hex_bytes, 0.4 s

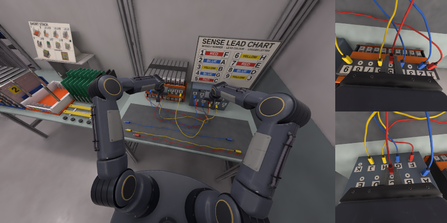R 307 585 593, 10 88 47, -98 0 20, 12. L -41 587 662, 9 87 48, -98 0 19, 12. Base. Camera 717, 0 77 64, 100 0 0

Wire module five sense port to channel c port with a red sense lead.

7488028637FD7F3805FFF740806867800800800FFF800800800
